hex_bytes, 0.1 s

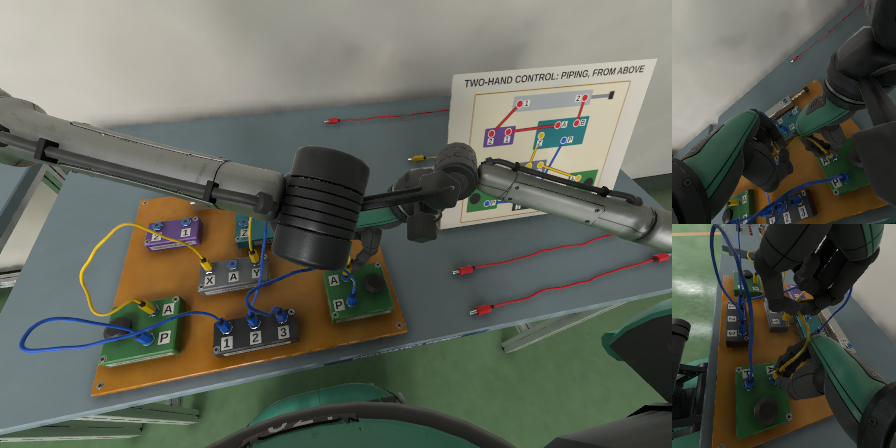R 31 428 227, -8 95 -29, -92 3 38, 0, tips 13 39 124, 24 59 126, 6 50 123, -10 43 56, -22 42 51. L -18 339 220, 0 100 0, 24 0 -97, 0, tips 18 -39 106, 19 -51 108, 7 -45 63, -10 -43 56, -22 -42 51. Base. Head -11 49. Camera 1316, 2 81 58, 100 -2 0

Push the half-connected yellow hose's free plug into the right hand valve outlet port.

7FA806821800800800FFF8008008008008008008008008008008008008008008007FE800835800800800FFF800800800800800800800800800800800800800800800800800800800800
